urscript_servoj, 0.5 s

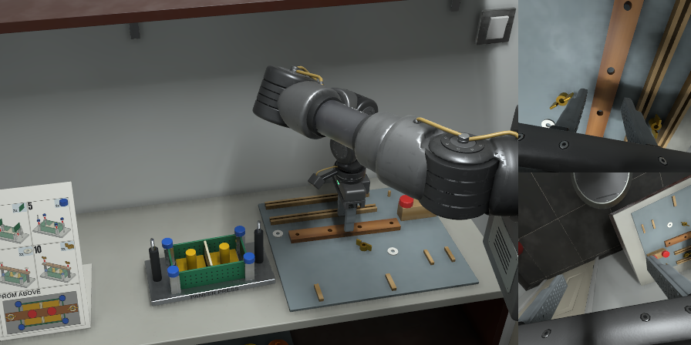R joints 155 6 -125 119 -34 45 -154, 382 -62 450, 0 0 -100, 0 100 0, 110. L joints 85 43 -116 94 -61 -6 61, 500 351 52, 0 0 -100, 98 18 0, 48. Torso joints 846. Base. Camera -712 527 1066, 81 2 -59, 1 -100 -1
servoj([2.7070, 0.0963, -2.1879, 2.0749, -0.5901, 0.7857, -2.6907]) # right
rq_move(0) # right
servoj([1.4846, 0.7548, -2.0240, 1.6464, -1.0674, -0.0991, 1.0623]) # left
rq_move(144) # left
set_torso([0.846])
set_base([0.000, 0.000, 0.0000])

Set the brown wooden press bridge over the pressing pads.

servoj([1.4385, 0.7407, -2.0274, 1.6022, -1.0291, -0.1144, 1.0337]) # left
set_base([0.000, 0.000, -0.0001])
